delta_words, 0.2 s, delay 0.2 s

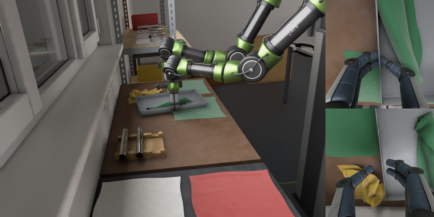R -10 497 1501, 0 100 1, 17 1 -99, 28, tips 0 -23 145, 12 23 146, -12 22 146. L 17 540 1281, -2 100 1, -6 -1 100, 0, tips 0 7 144, 12 -9 146, -12 -6 146. Base. Camera 1370, -3 39 92, 100 7 0

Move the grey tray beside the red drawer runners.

R left 7 down 17 near 6 tipnear 1 ccw 1 close 1t500499500i500499501m500499501 L up 1 tipaway 0 open 1t500480488i500517492m500514494 B500500500
